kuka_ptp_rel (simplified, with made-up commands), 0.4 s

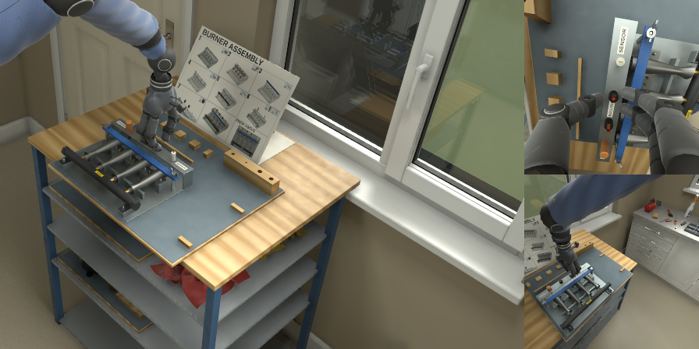R joints -4 130 -37 101 -41 32 -34, 459 -865 1015, 0 0 -100, -74 68 0, 25, tips 0 -24 176, 15 24 178, -15 24 178. Torso joints 669. Base. Camera -1074 -880 2131, 77 -15 -62, -10 -99 12

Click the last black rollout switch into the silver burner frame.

PTP_REL {A1 4.08, A2 5.48, A3 0.97, A4 3.78, A5 -2.27, A6 3.68, A7 1.72}
GRIP(85.4)
SET_thumb({thumb_x 0.0, thumb_y -33.5, thumb_z 0.0})
SET_index({index_x 0.0, index_y 32.2, index_z -0.2})
SET_middle({middle_x 0.0, middle_y 32.1, middle_z 0.1})
